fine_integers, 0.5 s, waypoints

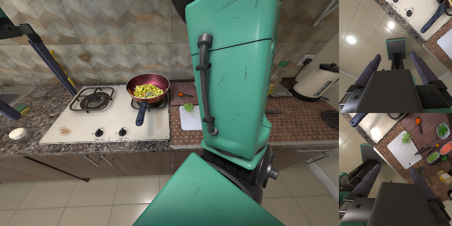R 294 -453 437, 0 0 -100, 0 -100 0, 80. L 390 -15 410, 0 0 -100, 0 -100 0, 80. Camera 106 -59 553, 45 -49 -75, -73 -68 0
29421,-45340,43711,-31401,-9,28,8000,39027,-1482,41022,-31403,-14,46,8000

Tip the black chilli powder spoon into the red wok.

29428,-45389,33629,-31414,-10,15,8000,39122,-1486,30991,-31412,-17,33,8000
